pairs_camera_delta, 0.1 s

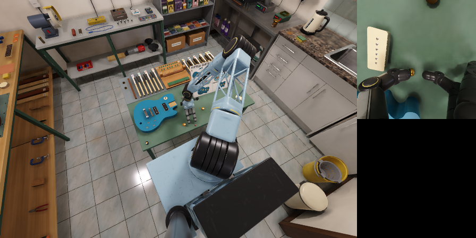R 79 -72 1309, 1 52 85, 33 81 -49, 25, tips 0 -25 158, 30 123 159, 0 23 160, -30 125 157. Camera 1117, 0 -49 -87

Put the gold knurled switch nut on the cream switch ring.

position x=+1 y=+3 z=-2 grip=-1 thumb thumb_x=+0 thumb_y=+0 thumb_z=+0 index index_x=+0 index_y=+2 index_z=-2 middle middle_x=+0 middle_y=+0 middle_z=+0 ring ring_x=+0 ring_y=+0 ring_z=+0
